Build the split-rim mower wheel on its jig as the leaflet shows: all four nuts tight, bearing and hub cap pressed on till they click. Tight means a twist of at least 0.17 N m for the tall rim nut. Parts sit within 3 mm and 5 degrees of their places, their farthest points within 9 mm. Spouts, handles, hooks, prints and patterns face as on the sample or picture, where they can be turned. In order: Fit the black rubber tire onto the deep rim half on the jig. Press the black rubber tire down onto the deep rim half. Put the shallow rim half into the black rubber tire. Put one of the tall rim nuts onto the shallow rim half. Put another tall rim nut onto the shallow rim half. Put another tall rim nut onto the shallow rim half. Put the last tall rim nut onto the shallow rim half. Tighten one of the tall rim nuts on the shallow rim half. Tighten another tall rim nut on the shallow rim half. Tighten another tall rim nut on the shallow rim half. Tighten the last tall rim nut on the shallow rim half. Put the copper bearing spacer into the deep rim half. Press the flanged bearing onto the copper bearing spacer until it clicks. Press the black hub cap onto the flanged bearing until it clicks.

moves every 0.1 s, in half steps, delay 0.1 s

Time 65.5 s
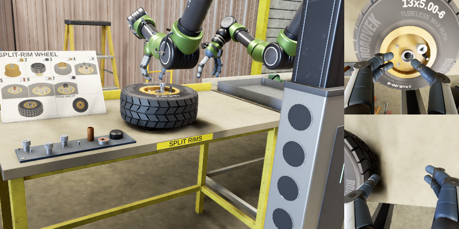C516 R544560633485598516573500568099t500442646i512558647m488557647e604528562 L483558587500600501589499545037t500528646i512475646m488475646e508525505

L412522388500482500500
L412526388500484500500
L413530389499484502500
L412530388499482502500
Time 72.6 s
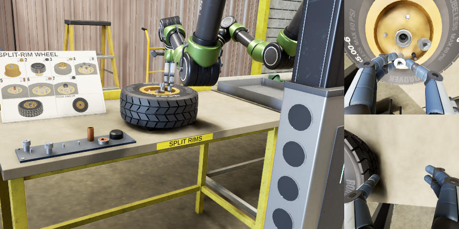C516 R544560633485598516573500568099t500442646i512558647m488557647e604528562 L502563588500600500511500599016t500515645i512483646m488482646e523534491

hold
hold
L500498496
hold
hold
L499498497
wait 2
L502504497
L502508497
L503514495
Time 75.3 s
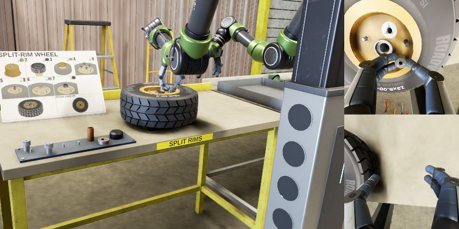C516 R544560633485598516573500568099t500442646i512558647m488557647e604528562 L502567587500600500598500520016t500517645i512484646m488484645e516528504

Lt500501500i500501500m500501500
L499496494t500502500i500499500m500498500
L499490494t500503500i500497500m500497500
L491472487500498500500t500503500i500496500m500496500
L480454476502494501500t500507500i500493500m500493500
L453456447504484500500t500508500i500493501m500494501
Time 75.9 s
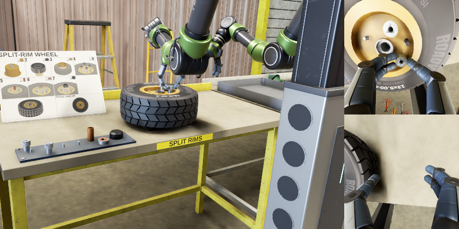C516 R544560633485598516573500568099t500442646i512558647m488557647e604528562 L502566586500600500598500521022t500521645i512481646m488481645e515528503

L429472421509476501500
L410492402512470500500t500502500m500497501
L403504395512470500500
L401510394509470501500
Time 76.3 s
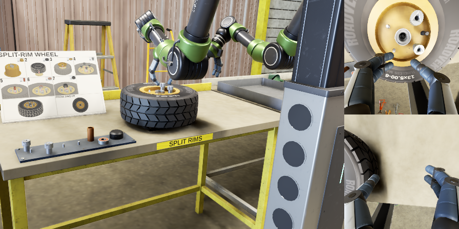C516 R544560633485598516573500568099t500442646i512558647m488557647e604528562 L492561576500600504595499531036t500528645i512475647m488475646e514531495

L403514395508472503500
L405516396505472503500
L405520396504472505500
L405522396501472506500
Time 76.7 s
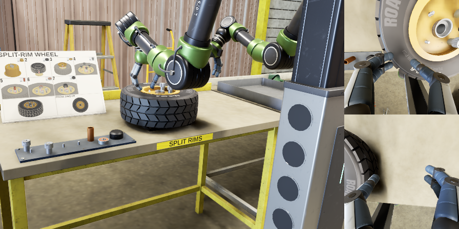C516 R544560633485598516573500568099t500442646i512558647m488557647e604528562 L476563559498600510588497547036t500527645i512475647m488474647e515535482

L405524396501474506500
L405524396501474506500
L406526397501476506500
L406526397500476504500
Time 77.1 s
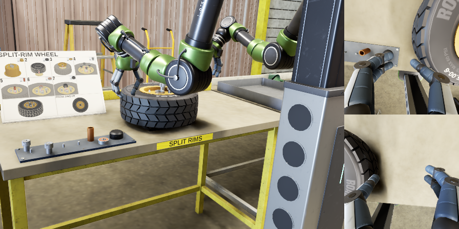C516 R544560633485598516573500568099t500442646i512558647m488557647e604528562 L461567542494599510580498560036t500527645i512475647m488474647e515536475

L406528397499476506500
L406530397497478505500
L405532399495478504500
L407532400494480501500
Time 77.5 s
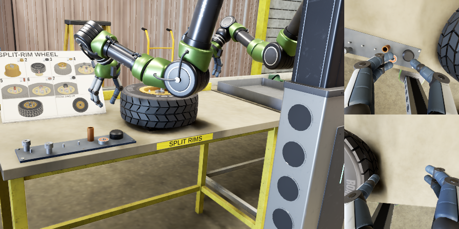C516 R544560633485598516573500568099t500442646i512558647m488557647e604528562 L445572525491599509571500570036t500527645i512475647m488474647e514536471

L407534400494482499500
L407538400492484497500
L407540400492486495500
L408546402492488490500
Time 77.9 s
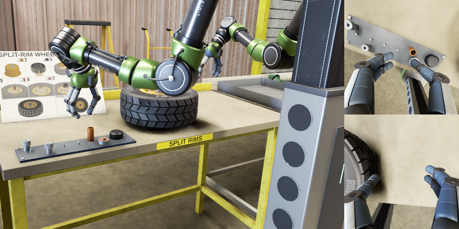C516 R544560633485598516573500568099t500442646i512558647m488557647e604528562 L429577508491599505564502577036t500527645i512475647m488474647e506535469

L413550405492492486500
L425554420494494487500
L443554436495496490500
L468540461
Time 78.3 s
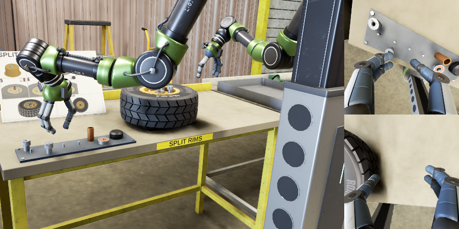C516 R544560633485598516573500568099t500442646i512558647m488557647e604528562 L415586492498600501559500580036t500527645i512475647m488474647e492530467

L486520482499498497500
hold
L503498499
hold
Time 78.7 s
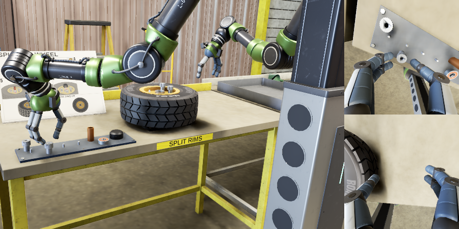C516 R544560633485598516573500568099t500442646i512558647m488557647e604528562 L410591488501600500558499581036t500527645i512475647m488474647e486527466

hold
hold
hold
L503498502
hold
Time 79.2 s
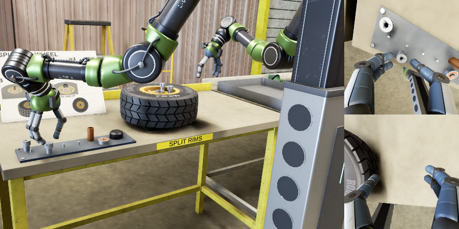C516 R544560633485598516573500568099t500442646i512558647m488557647e604528562 L411591488501600500558499581036t500527645i512475647m488474647e486527466

hold
hold
hold
L503510499499500502500t500495500i500505500m500505500
L503520499
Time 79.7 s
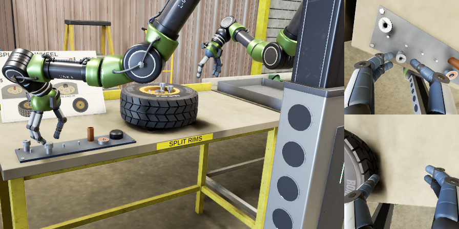C516 R544560633485598516573500568099t500442646i512558647m488557647e604528562 L411591488500600500558499581036t500527645i512475647m488474647e486527466

L503528499t500495500i500505500m500505500
L502526501t500495500i500505500m500505500
Lt500495500i500505500m500505500
L503508499t500495500i500505500m500505500
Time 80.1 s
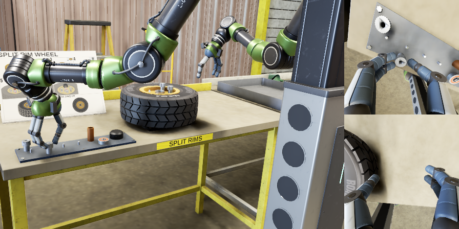C516 R544560633485598516573500568099t500442646i512558647m488557647e604528562 L411596488500600500558500581023t500521645i512481647m488481647e486527466

Lt500495500i500505500m500505500
Lt500501500i500505500m500501500
Lt500498499i500502499m500502499
Lt500494498i500504498m500505498
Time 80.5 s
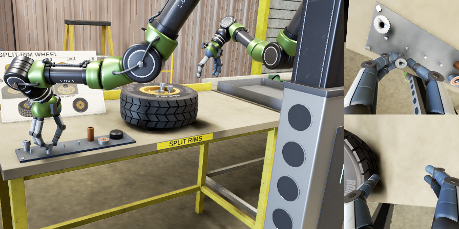C516 R544560633485598516573500568099t500442646i512558647m488557647e604528562 L411596488500600500558500581018t500519646i512485647m488483647e486527466

Lt500490497i500505498m500506498
Lt500492497i500504498m500505498
L503486502t500493498
L509464508500498500500i500505498m500506498
L522444528500496500500
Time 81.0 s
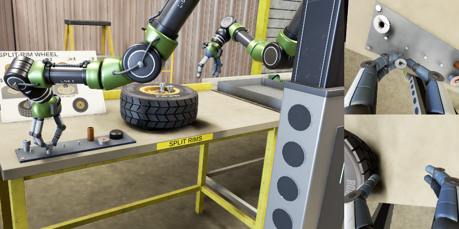C516 R544560633485598516573500568099t500442646i512558647m488557647e604528562 L411596488500600500558500581016t500517645i512485646m488483647e486527466

L541434556500490500500
L560434582500488500500t500493497i500506498m500507498
L571438598500486500500t500492497m500508498
L574440605500484500500t500491497i500507498
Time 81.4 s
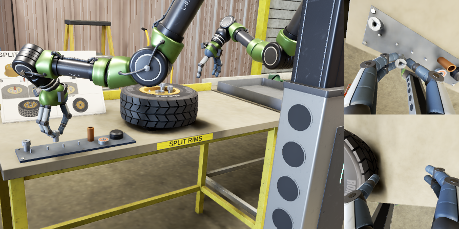C516 R544560633485598516573500568099t500442646i512558647m488557647e604528562 L415587495500600500555500584016t500517645i512485646m488483647e492530468

L575444606500484500500m500509497
L577446607500484500500
L577450607502484501500
L577452607503484499500
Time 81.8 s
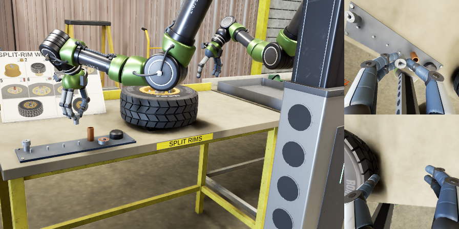C516 R544560633485598516573500568099t500442646i512558647m488557647e604528562 L427578513500600499547501588015t500517645i512485646m488483647e501533472

L577454607503484499500
L579456608501484498500
L578456610500484500500
L578458610500482500500
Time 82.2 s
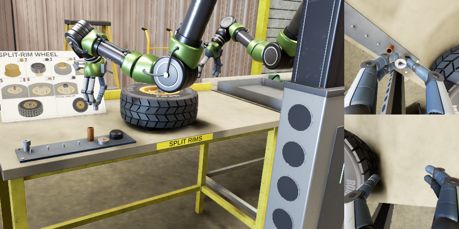C516 R544560633485598516573500568099t500442646i512558647m488557647e604528562 L439571531500600499539501592015t500517645i512485646m488483647e507534475

L579460611502482501500
L579462611503484499500
L579462611503484499500
L579466611503484499500
